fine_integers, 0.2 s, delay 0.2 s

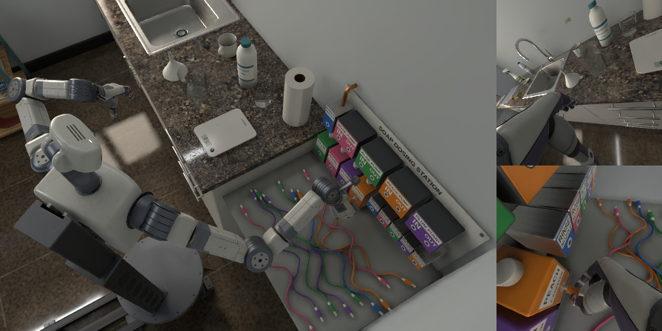R 524 -708 50, 66 1 -76, -49 -75 -43, 4, tips 16 33 124, 16 59 126, 6 45 63, -10 43 56, -22 42 51. L 400 200 271, 0 0 -100, -100 0 0, 96, tips 15 12 123, 21 -106 124, 4 -106 125, -13 -107 122, -28 -104 102. Base. Camera -152 -688 1375, 42 26 -87, 47 -88 -4
52351,-70828,5018,-25580,9536,-9515,372,1636,3302,12443,1561,5873,12594,645,4476,6283,-1004,4333,5569,-2184,4194,5070,39993,19964,27113,22221,-22198,-5,9600,1510,1200,12309,2107,-10567,12423,400,-10621,12530,-1252,-10689,12155,-2813,-10439,10221,0,0,0

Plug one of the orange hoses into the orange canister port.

52777,-71003,5012,-25580,9536,-9513,0,1635,4452,12093,1761,4473,12094,641,4480,6279,-1043,4294,5566,-2143,4194,5066,40007,19962,27106,22215,-22199,-2,9600,1510,1197,12309,2107,-10566,12423,400,-10620,12530,-1252,-10689,12155,-2813,-10439,10221,-16,12,-2
